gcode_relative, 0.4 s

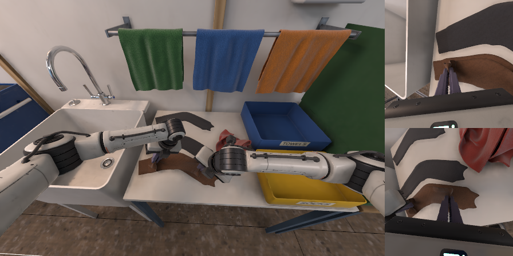R 422 -39 849, 40 23 -89, -49 -76 -42, 5. L 475 177 820, 8 46 -89, 25 -87 -43, 5. Base. Head 0 45. Camera 151 0 1360, 71 0 -71, 0 -100 0

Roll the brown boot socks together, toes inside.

T1 G91 G1 X0.0 Y0.0 Z0.0 A0.0 B0.0 C0.0 S6.9
T2 G91 G1 X5.1 Y-19.4 Z-10.8 A0.0 B0.0 C0.0 S6.3
